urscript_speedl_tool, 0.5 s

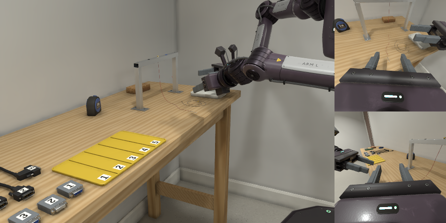R 143 252 1245, -84 0 -54, -54 0 84, 50. L 123 277 1119, -46 43 78, 86 0 51, 60. Camera 384, -1 31 95, 100 3 0

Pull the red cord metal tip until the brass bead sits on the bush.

speedl(in_tool([0.000, 0.000, 0.000, 0.00, 0.00, 0.00]), a=5) # right
rq_move(138) # right
speedl(in_tool([0.004, -0.001, -0.009, 0.00, 0.00, 0.00]), a=5) # left
rq_move(116) # left
